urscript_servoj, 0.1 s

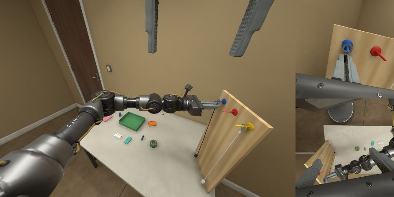R joints 161 0 -124 72 67 107 -60, 317 8 1541, 0 0 -100, 0 100 0, 110. L joints 86 14 -93 90 3 3 -94, 589 -174 1274, 19 -98 0, -98 -19 0, 6. Torso joints 834. Base. Head 16 32. Camera 136 25 1552, 81 24 -53, 28 -96 0
servoj([2.8119, -0.0083, -2.1695, 1.2579, 1.1697, 1.8602, -1.0404]) # right
rq_move(0) # right
servoj([1.5011, 0.2478, -1.6183, 1.5728, 0.0609, 0.0507, -1.6400]) # left
rq_move(242) # left
set_torso([0.834])
set_base([0.000, 0.000, 0.0000])
set_head([0.2816, 0.5588])

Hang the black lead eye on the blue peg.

servoj([2.8117, -0.0088, -2.1689, 1.2573, 1.1689, 1.8602, -1.0406]) # right
servoj([1.4965, 0.2296, -1.6184, 1.5540, 0.0622, 0.0508, -1.6436]) # left
rq_move(254) # left
set_base([0.000, 0.000, -0.0003])
